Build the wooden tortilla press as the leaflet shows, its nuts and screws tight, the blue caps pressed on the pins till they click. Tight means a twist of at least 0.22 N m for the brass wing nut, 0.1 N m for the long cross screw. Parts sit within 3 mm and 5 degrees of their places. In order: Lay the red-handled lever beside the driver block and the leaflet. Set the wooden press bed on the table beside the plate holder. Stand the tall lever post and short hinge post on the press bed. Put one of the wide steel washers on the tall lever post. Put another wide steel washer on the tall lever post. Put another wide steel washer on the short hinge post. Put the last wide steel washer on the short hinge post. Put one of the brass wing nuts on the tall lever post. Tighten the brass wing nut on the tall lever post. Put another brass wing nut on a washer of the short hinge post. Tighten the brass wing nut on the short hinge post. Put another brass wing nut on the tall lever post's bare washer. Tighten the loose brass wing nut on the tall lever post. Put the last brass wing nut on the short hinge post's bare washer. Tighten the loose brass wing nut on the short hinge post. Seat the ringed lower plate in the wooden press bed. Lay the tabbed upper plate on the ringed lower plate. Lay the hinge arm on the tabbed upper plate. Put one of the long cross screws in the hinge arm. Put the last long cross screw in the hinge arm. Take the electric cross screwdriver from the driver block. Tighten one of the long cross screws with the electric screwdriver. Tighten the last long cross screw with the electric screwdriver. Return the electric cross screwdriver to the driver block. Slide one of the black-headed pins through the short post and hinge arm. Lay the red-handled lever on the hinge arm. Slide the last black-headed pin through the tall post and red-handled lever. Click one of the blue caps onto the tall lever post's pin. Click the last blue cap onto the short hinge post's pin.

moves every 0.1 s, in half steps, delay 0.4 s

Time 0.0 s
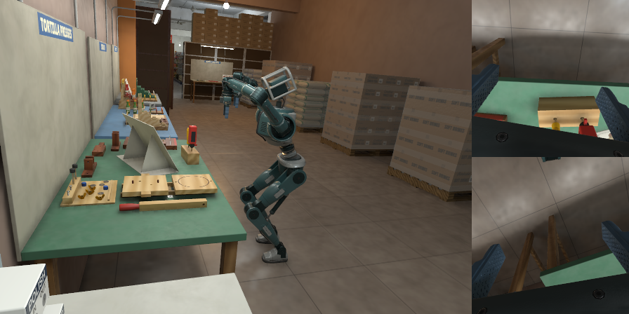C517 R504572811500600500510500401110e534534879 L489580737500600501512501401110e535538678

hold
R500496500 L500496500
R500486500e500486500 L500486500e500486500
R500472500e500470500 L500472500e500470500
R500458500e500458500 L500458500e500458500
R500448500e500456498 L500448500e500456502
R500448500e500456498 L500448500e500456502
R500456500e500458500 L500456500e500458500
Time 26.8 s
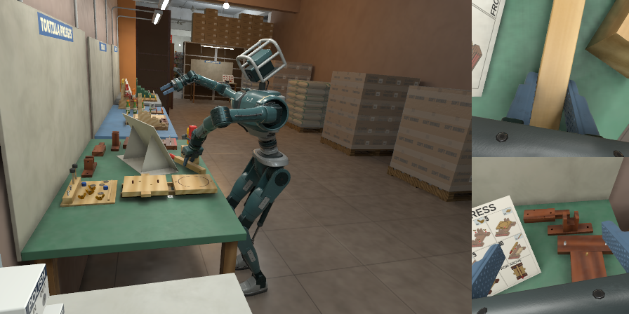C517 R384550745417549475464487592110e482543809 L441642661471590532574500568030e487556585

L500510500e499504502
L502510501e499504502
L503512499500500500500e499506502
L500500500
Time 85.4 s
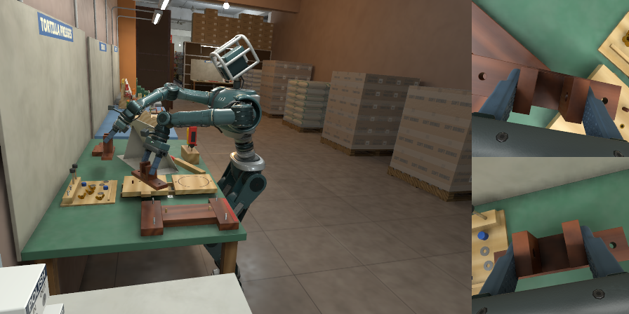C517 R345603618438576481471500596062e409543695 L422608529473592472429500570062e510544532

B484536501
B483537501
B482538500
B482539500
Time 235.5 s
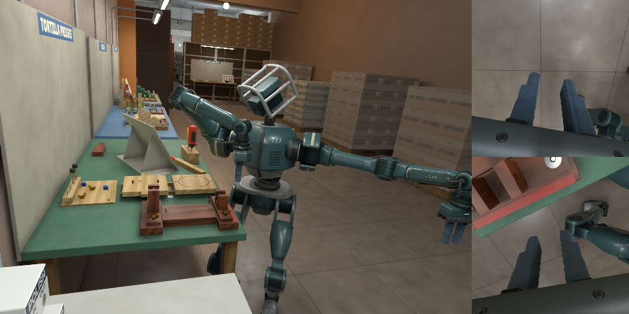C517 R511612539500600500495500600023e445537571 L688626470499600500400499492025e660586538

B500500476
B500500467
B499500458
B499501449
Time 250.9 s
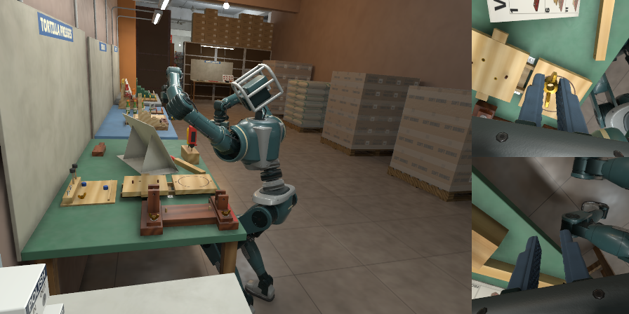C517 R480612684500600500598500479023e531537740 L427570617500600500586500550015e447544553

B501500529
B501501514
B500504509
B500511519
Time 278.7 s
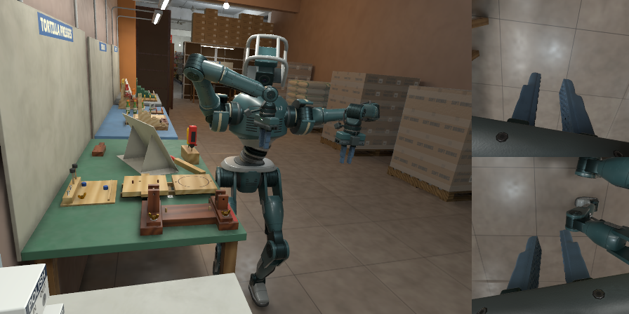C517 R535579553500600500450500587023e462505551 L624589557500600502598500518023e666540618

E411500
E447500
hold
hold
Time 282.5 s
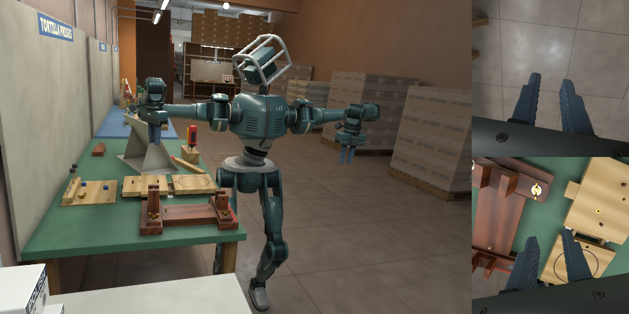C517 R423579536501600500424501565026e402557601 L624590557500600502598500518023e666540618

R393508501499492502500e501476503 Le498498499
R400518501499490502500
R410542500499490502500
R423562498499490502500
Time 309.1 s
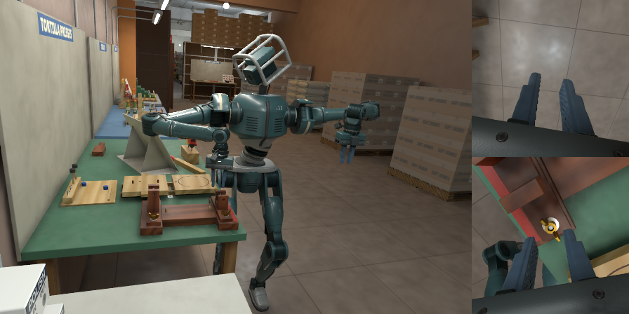C517 R491622543501600499400501502035e418565561 L624589557500600502598500518023e666539618

R532454461
R521470475
R510484488
hold
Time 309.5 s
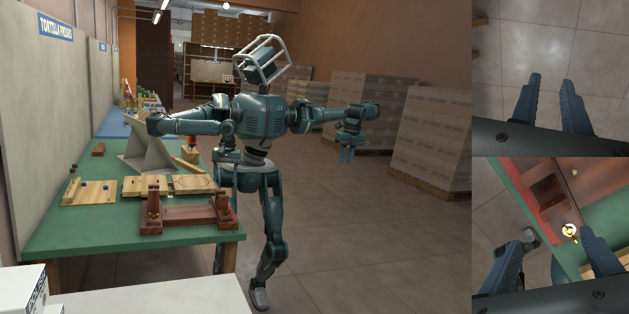C517 R499611534500600499400500502065e426563552 L624589557500600502598500518023e666539618

hold
hold
B500500498
B500501494
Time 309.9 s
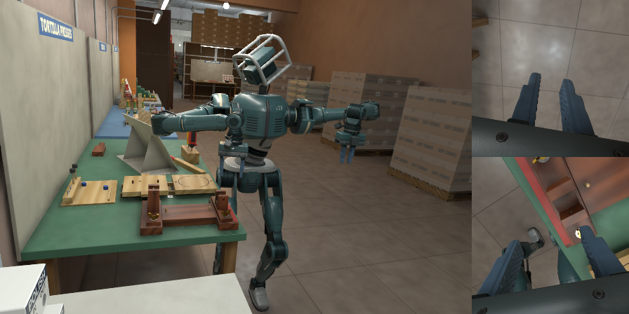C517 R504604528500600500400500502065e432561547 L624589557500600502598500518023e666539618

B500502487
B500503479
B500504471
B501506465
B501507458
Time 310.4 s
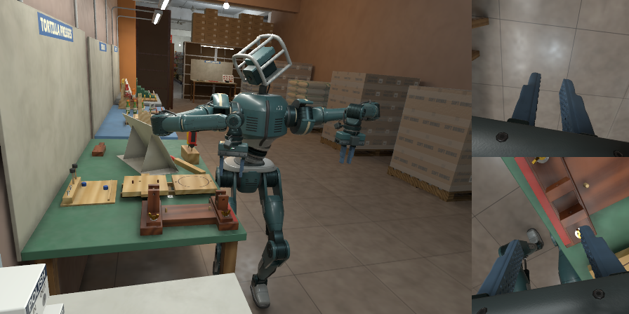C517 R503604528500600499400500502065e431561548 L623589556500600502599500517023e666539617

B501508453
B501508446
B501509441
B501510435
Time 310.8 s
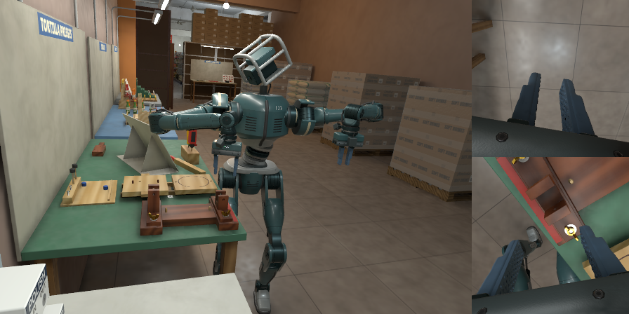C517 R496604531500600499401500511065e426561557 L619589549500600502600500509023e666539607

B501511430
B501511427
B502511424
B502512419
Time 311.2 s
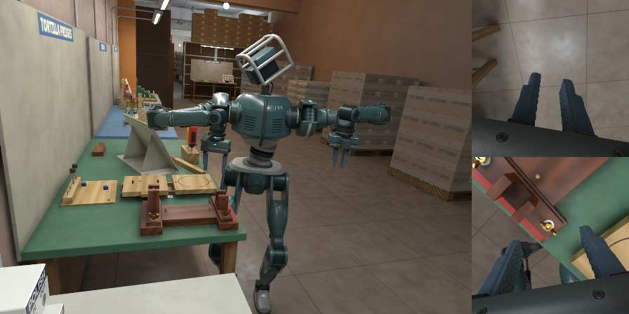C517 R485604538500600499403500526065e419561574 L608589537500600502600500494023e664539586

B502513417
B502513416
R500500500 B502513415
B501513415
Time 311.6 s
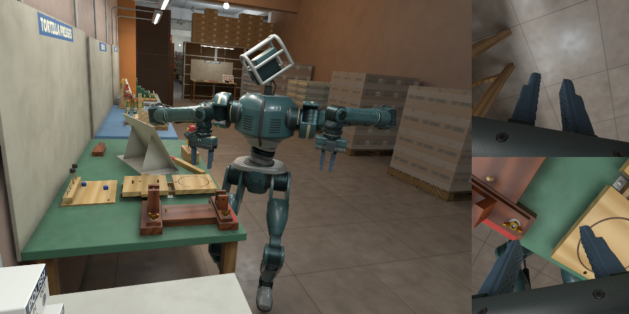C517 R470604550500600499411500546065e414561600 L591589523500600502596500472023e656539559

B501513414
B502513416
B502513418
B502512420
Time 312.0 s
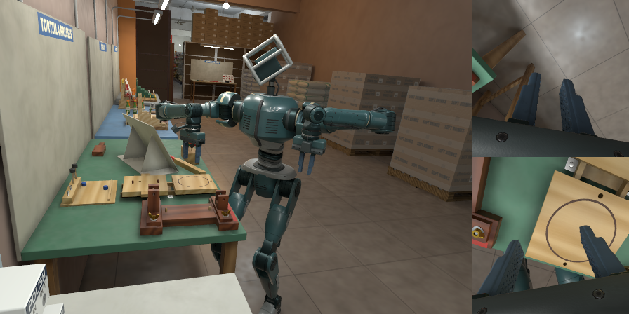C517 R458604568500600499425500567065e416561630 L568589512501600502586500449023e640539531

B502512422
B501512425
B501511429
B501510433
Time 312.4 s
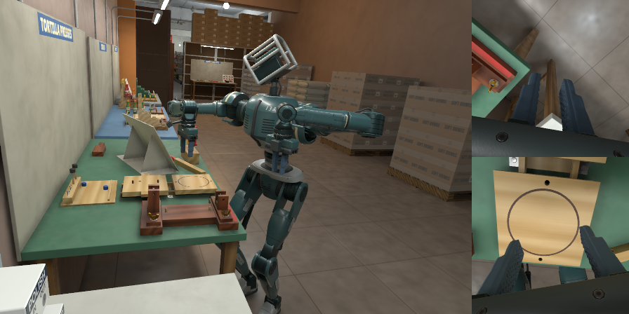C517 R450604589500600499445500583065e425561660 L542589507501600501571500429023e617539507

B501509438
B501509444
B501508451
B501507456
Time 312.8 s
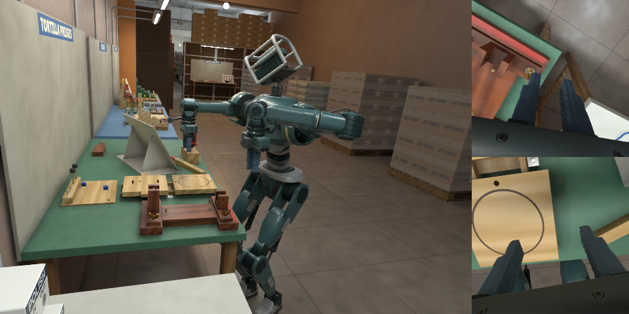C517 R448604609499600499465500594065e439561683 L519589508502600501553500415023e592539491

B501505463
B500504469
B500504477
B500503484
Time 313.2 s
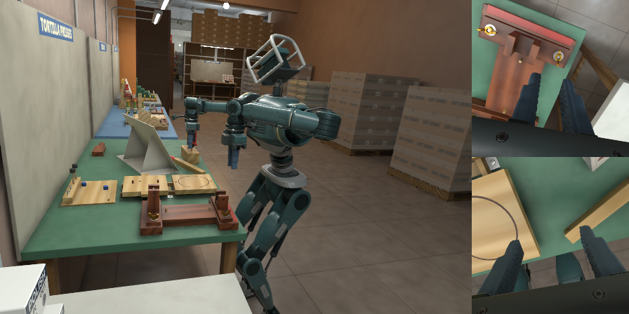C517 R449604624499600499481500598065e453561699 L502589512502600501538500407023e571539484

B500502491
hold
hold
hold
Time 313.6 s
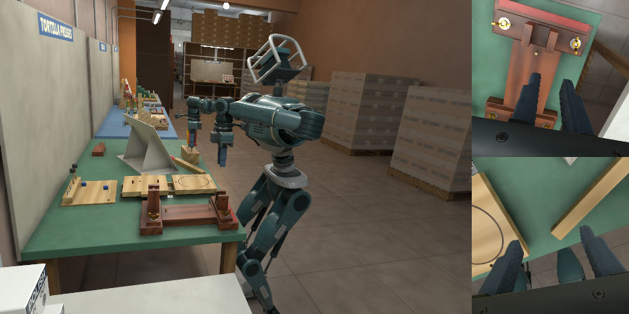C517 R450604632499600499491500600065e462561706 L493589516502600500529500404023e558539481

hold
E501500
E514500
E539500
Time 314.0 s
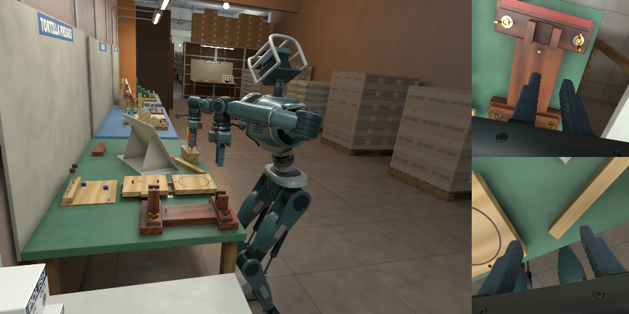C517 R451604633499600500492500600065e463561707 L492589517502600501527500404023e556539480

E572500
E604500
E629500
E644500
E648500
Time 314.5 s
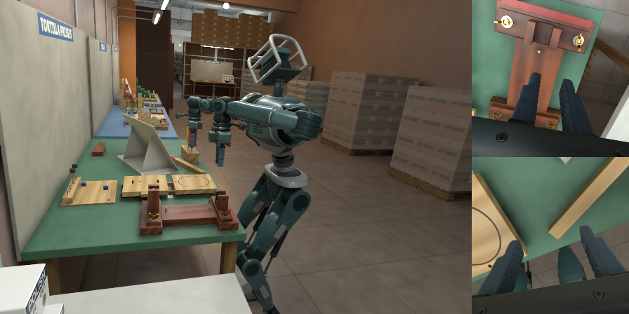C517 R451604633499600500492500600065e463561707 L492589517502600501527500404023e557539480

E640500
E622500
E593500
E557500
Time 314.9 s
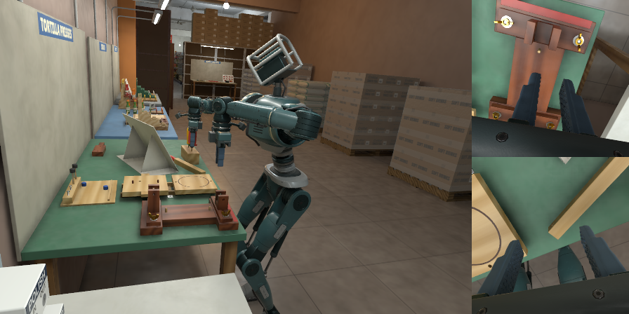C517 R451604633499600500492500600065e463561707 L492589517502600501527500404023e557539480

hold
hold
hold
hold
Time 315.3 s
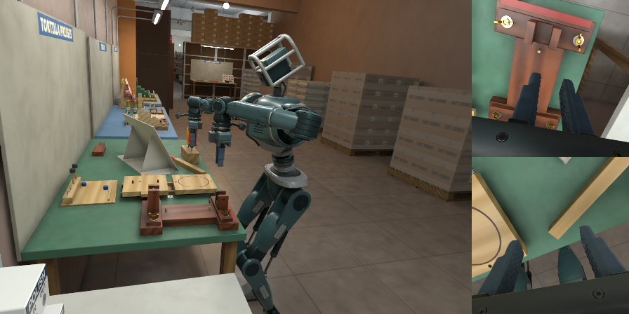C517 R451604633499600500492500600065e463561707 L492589517502600501527500404023e557539480

hold
hold
R501510490492496498500 L496504505502488499540
R500522479481492494500 L494510513504474499540
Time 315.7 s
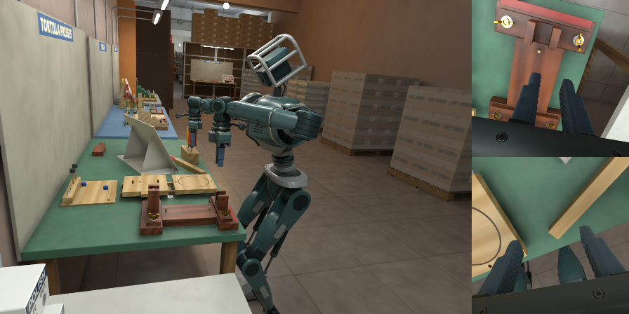C517 R451604633499600500492500600065e463561707 L492589517502600501527500404023e557539480

R498540464465488491500 L489518522509456498540
R501552450453484490500 L485524529513438500500
R500562437445482490500 L481526534515428498500
R501566435443482489500 L481528536516424496500e487496502
R504566439452484492500 L478528537516422494500
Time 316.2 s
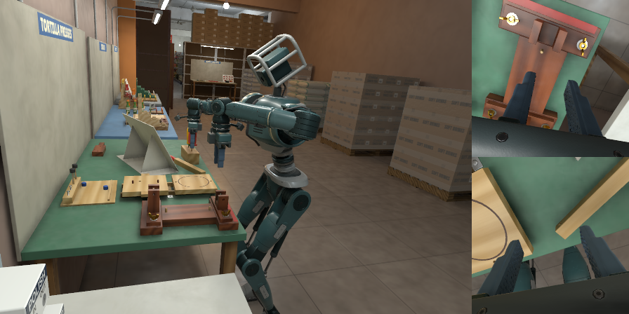C517 R451607630502599490488510599065e464563708 L491591518502600503540502408038e556539480

R503558449466490496500 L479528535516422494500
R505544462480496498500 L481528536517424491500
R506532475492498500500 L481528536519422487500
R503516489 L481528536519424487500
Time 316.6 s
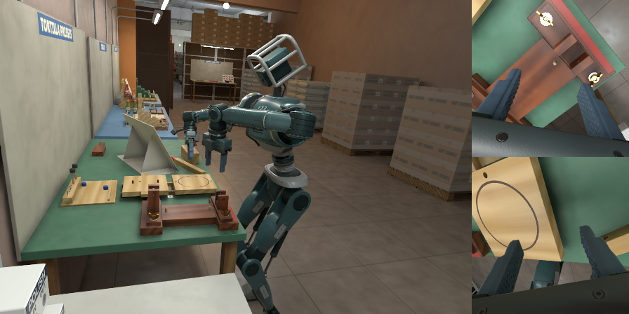C517 R451621618514588454479548585065e470573713 L487597526499599514581508442065e553539481

L481528536519424485500e482502503
L481528536520426483500e480498504
L478528537520426481500
L481528536522426477500
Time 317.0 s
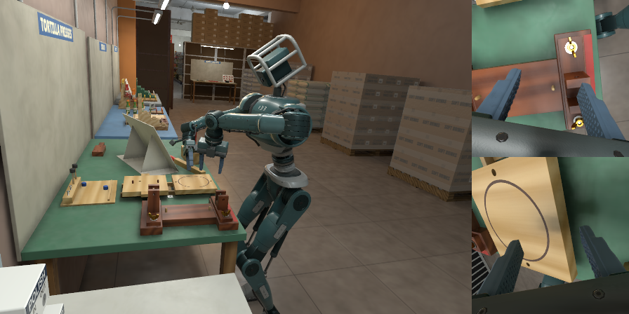C517 R452630610517581444476558578065e471580711 L482603534496597524600505497065e549540481

L481528536524426476500
L481526536524428476500
L481526536523428473500e477502506
L481526536524430470500e472500508
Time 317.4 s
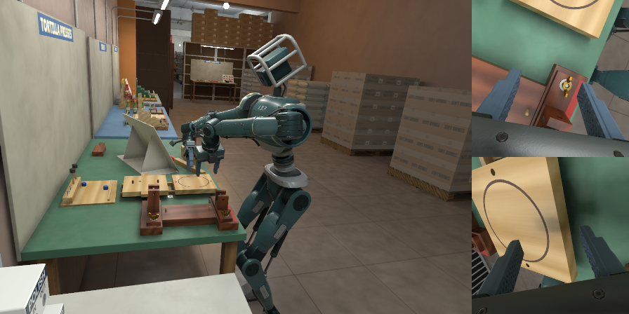C517 R453630610517581444476558578065e471580711 L478609542492594534586489550065e544541482

L479528535524432468500
L479530535524434468500
L481530536524438470500
L482536538521448473500
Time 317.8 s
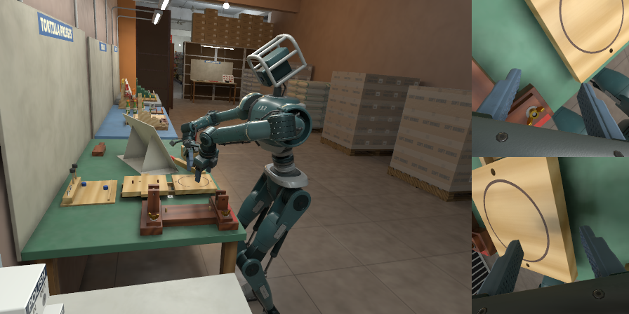C517 R453630610517581444476558578065e471580711 L474615549489589544544465582065e539543483

L484542539515460479500
L486538533507478490500
L491530522503490497500
L497518511
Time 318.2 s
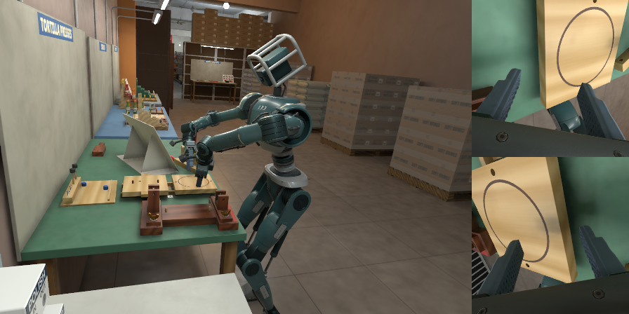C517 R453630610517581445476558578065e471580711 L469622557485583554493445583065e532545485

hold
hold
hold
Re496488501
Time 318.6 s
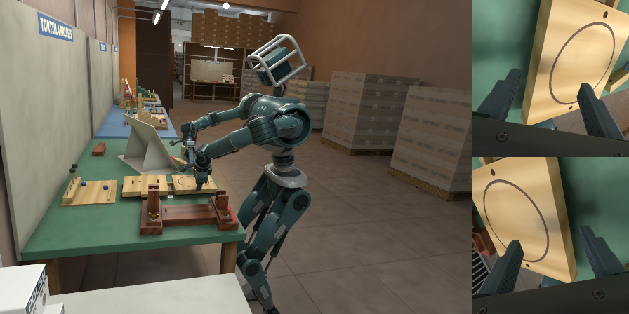C517 R452630610517581445476558578065e471580711 L467630563483582555476442578065e525548488

Re487468500
Re485458502
R500500500e485458500
Re486458498
R501500498e486454498
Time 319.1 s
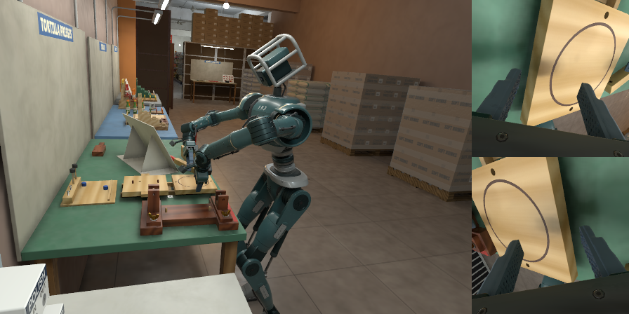C517 R453630610517581444476558578065e471579711 L467630564483582555476442578065e524548489

Re485454493
Re488458492 Le497496503
Re488460490
R500500500498500499500e488456486
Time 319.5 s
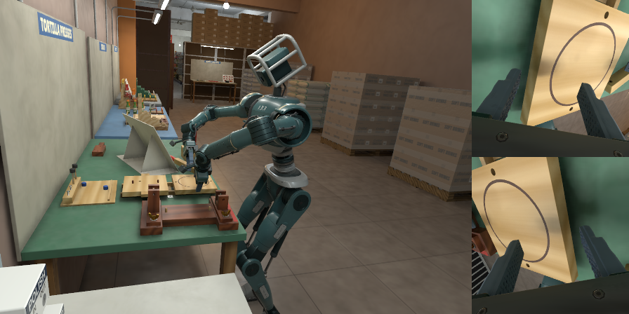C517 R452630610517582445476558578065e467570711 L467630564483582555476442578065e524548489

Re489456488
hold
hold
hold
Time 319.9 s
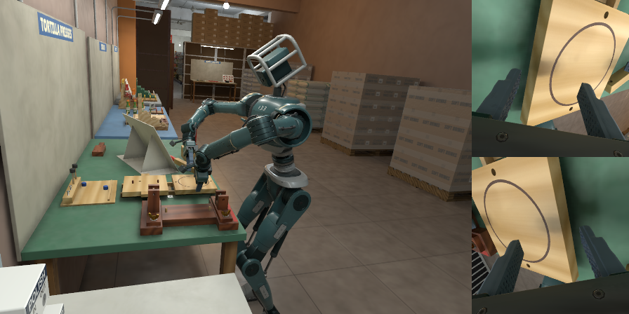C517 R452630610516582445476558578065e465561709 L467630564483582555477442578065e524547489

hold
R504510493 L500512508
R509522484501500498500 L499524518
R511536476 L496536526501502498500
